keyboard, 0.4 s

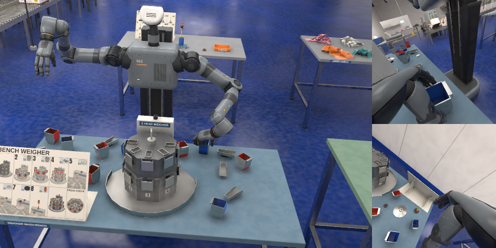R -650 662 1610, 0 100 0, -6 0 -100, 96, tips 17 -13 122, 29 106 124, 6 107 125, -18 107 121. L 158 1078 1622, 7 94 33, 98 0 -21, 68, tips 17 -4 123, 27 -89 125, 6 -89 125, -13 -40 67. Base. Camera 1865, 2 51 86, 100 -5 0

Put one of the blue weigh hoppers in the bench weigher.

L> x34 thumb 0 -16 0 index -2 16 0 middle 0 17 0
